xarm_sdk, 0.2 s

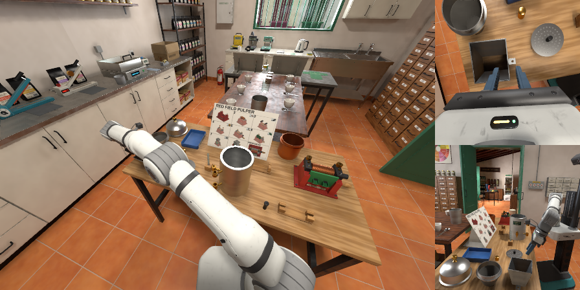R 577 553 152, 37 -19 -91, -44 -90 1, 36. Base. Camera 8 152 719, 75 2 -66, 2 -100 0
arm.set_servo_cartesian([577.4, 553.1, 151.9, 179.4, -24.6, -25.8])
arm.set_gripper_position(276)
base.move(0.0, 0.0, 0.0)

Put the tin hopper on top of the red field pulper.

arm.set_servo_cartesian([579.5, 552.2, 146.6, 179.7, -24.7, -25.8])
